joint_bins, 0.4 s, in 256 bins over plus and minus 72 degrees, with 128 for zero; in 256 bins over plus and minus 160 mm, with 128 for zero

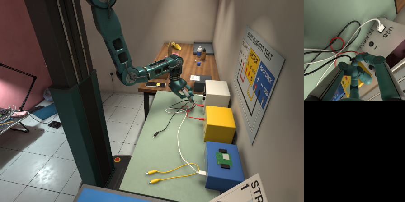R joints -42 7 94 -1 -100 43, 429 222 64, 65 -2 -76, 76 -1 65, 20, tips 0 29 104, 11 6 148, -11 6 149. Torso joints 773. Base. Camera 447 -690 629, -22 81 -54, 97 25 -2

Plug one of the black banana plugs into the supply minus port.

130 132 122 129 130 121 9 128 128 128 128 128 128 128 128 128 128 128 128 128
